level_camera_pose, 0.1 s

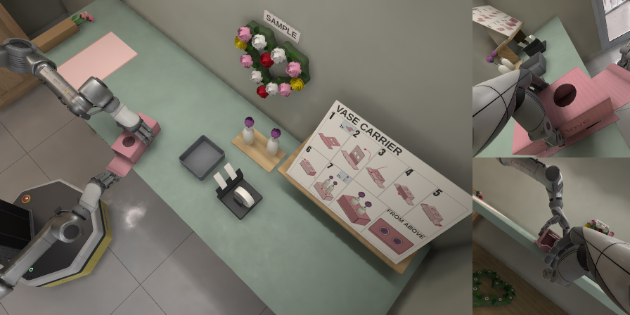R -485 1143 408, 34 70 63, 34 -72 61, 9, tips 17 38 134, 25 64 135, 6 63 135, -11 63 131. L -388 1085 572, 5 100 -3, -88 5 48, 88, tips 10 2 134, 25 -102 135, 7 -103 135, -11 -103 131. Base. Camera 1930, 0 91 40, 100 0 0
R379786352534570563534428561009t500500500i500500500m500500500r500500500 L403771393505600497412505548088t500500500i500500500m500500500r500500500 B500500500

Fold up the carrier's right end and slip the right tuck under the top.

R382785357535569564533427560005t500504499i500498500m500499500 L403772393504600497412505548073t498482501i500510501m500505500r500503500
